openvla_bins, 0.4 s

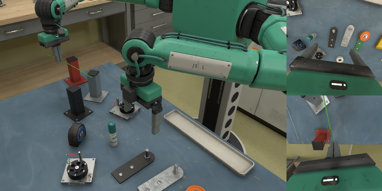R -360 -156 1074, 0 82 58, -65 44 -62, 2. L -6 60 690, 1 81 59, 63 45 -63, 110. Camera 648, -1 -81 -59

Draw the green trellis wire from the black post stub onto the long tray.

198 135 99 128 131 131 0 128 128 128 128 128 128 255
